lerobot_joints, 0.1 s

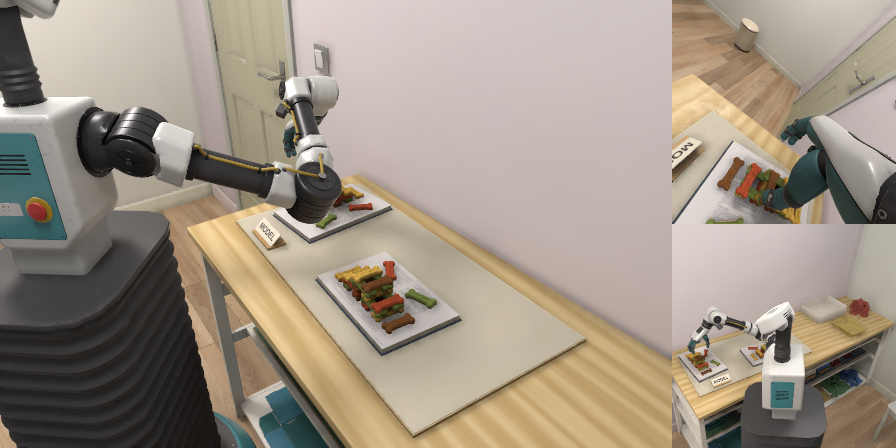R joints 21 62 111 82 -82 -19, 465 -384 190, 0 0 -100, 75 66 0, 77, tips 15 1 124, 23 93 125, 6 93 125, -10 40 66, -21 39 60. Torso joints 320. Base. Camera -798 -650 734, 85 12 -51, 11 -99 -5
{"j1.pos": 21.5, "j2.pos": 62.3, "j3.pos": 110.7, "j4.pos": 82.5, "j5.pos": -81.9, "j6.pos": -19.2, "grip.pos": 80, "thumb_x.pos": 15.1, "thumb_y.pos": 1.0, "thumb_z.pos": 124.3, "index_x.pos": 23.3, "index_y.pos": 92.7, "index_z.pos": 125.2, "middle_x.pos": 6.2, "middle_y.pos": 92.6, "middle_z.pos": 125.0, "ring_x.pos": -9.6, "ring_y.pos": 40.0, "ring_z.pos": 65.9, "little_x.pos": -21.3, "little_y.pos": 38.9, "little_z.pos": 59.6, "t1.pos": 319.8, "forward.pos": 0.0, "left.pos": 0.0, "turn_left.pos": 0.0}

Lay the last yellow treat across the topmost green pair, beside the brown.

{"done": true}
